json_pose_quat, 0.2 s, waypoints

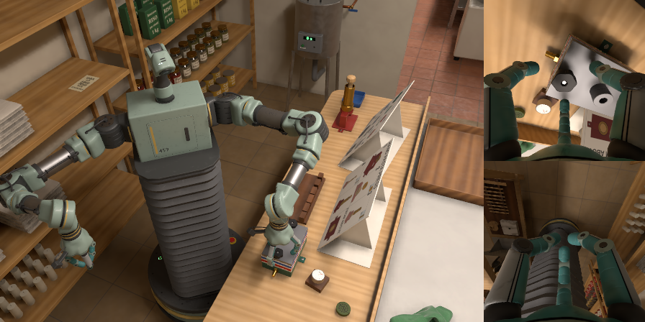R 432 -351 182, 0 0 -100, -89 -45 0, 14, tips 0 -15 147, 13 8 147, -13 8 146. L 516 262 101, 0 0 -100, -96 -27 0, 81, tips 0 49 147, 41 -25 146, -42 -24 147. Base. Camera 1314 -13 1278, -73 16 -67, 25 97 -5
{"right": {"position": [0.432, -0.351, 0.182], "rotation": [0.000, -0.850, 0.526, 0.000], "gripper": 0.014, "thumb": [0.000, -0.015, 0.147], "index": [0.013, 0.008, 0.147], "middle": [-0.013, 0.008, 0.146]}, "left": {"position": [0.516, 0.262, 0.101], "rotation": [0.002, 0.797, -0.604, 0.000], "gripper": 0.081, "thumb": [0.000, 0.049, 0.147], "index": [0.041, -0.025, 0.146], "middle": [-0.042, -0.024, 0.147]}, "base": [0.000, 0.000, 0.000]}

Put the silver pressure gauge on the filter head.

{"right": {"position": [0.431, -0.351, 0.182], "rotation": [0.003, -0.850, 0.527, -0.001], "gripper": 0.013, "thumb": [0.000, -0.014, 0.146], "index": [0.012, 0.007, 0.146], "middle": [-0.012, 0.008, 0.146]}, "left": {"position": [0.516, 0.262, 0.116], "index": [0.042, -0.025, 0.147]}}
